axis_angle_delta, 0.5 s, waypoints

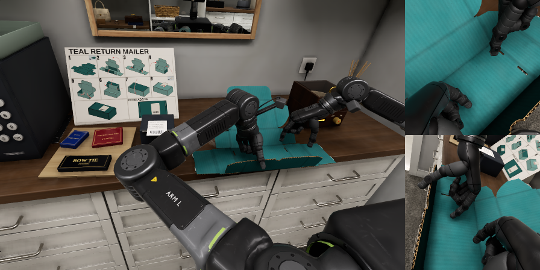R 470 -108 73, -12 7 -99, 47 88 0, 54, tips 15 0 125, 15 94 126, 6 44 73, -10 41 64, -22 39 58. L 433 36 37, -51 -23 -83, -84 35 42, 58, tips 16 5 124, 15 -94 126, 6 -43 74, -10 -40 66, -21 -39 60. Base. Camera -15 356 485, 79 -21 -58, -22 -97 6

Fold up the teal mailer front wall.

right position: 0.2 0.0 -0.1; rotation: 0.75 0.04 -0.66 0.1; gripper: 5.5; thumb: 0.0 -0.1 0.0; index: 0.0 0.1 0.0; middle: 0.0 0.0 0.1; ring: 0.0 0.0 0.1; little: 0.0 0.0 0.1
left position: 0.2 0.0 -0.1; gripper: 5.8; thumb: -0.3 -0.5 0.1; index: 0.1 -1.1 -0.2; middle: 0.0 0.0 0.0; ring: 0.0 0.0 0.0; little: 0.0 0.0 0.0
base: 0.0 0.0 0.0
